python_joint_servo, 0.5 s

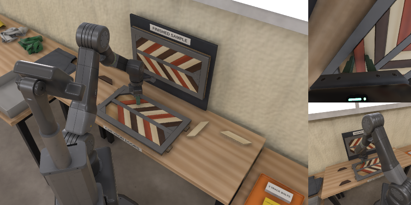R joints 33 43 92 0 46 61, 425 -314 35, 0 0 -100, -100 7 0, 34. Torso joints 478. Base. Camera -690 -170 1124, 70 -15 -70, -21 -98 -1
arm.servo_j([0.575, 0.747, 1.602, 0.002, 0.797, 1.065])
arm.gripper.move(0.034)
torso.move(0.478)
base.move(0.000, 0.000, 0.000)

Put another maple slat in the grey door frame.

arm.servo_j([0.576, 0.737, 1.599, 0.002, 0.809, 1.063])
arm.gripper.move(0.039)
